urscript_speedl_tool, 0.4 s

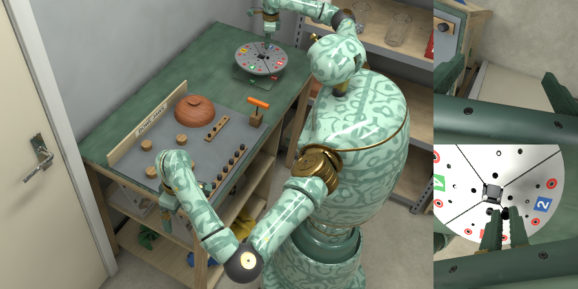R 238 1026 1539, 0 100 -1, 9 1 100, 11. L -90 1010 665, 1 100 0, -39 0 -92, 110. Base. Camera 1178, 2 74 68, 100 -2 0

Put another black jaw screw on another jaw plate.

speedl(in_tool([-0.006, 0.017, 0.002, -0.01, 0.01, -0.04]), a=5) # right
rq_move(255) # right
speedl(in_tool([0.000, 0.000, 0.000, 0.00, 0.00, 0.00]), a=5) # left
rq_move(0) # left
set_base([0.000, 0.000, 0.000])
